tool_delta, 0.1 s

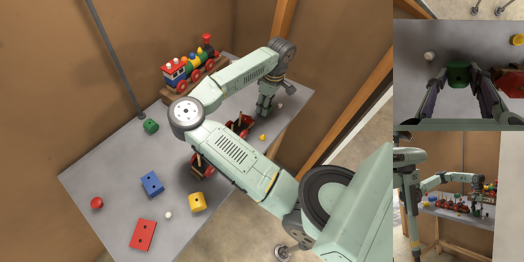R 222 633 566, 0 100 0, -68 0 -73, 46. Base. Camera 667, -7 81 59, 100 9 0

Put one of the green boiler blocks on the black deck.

R499507476500500496491 B500500500
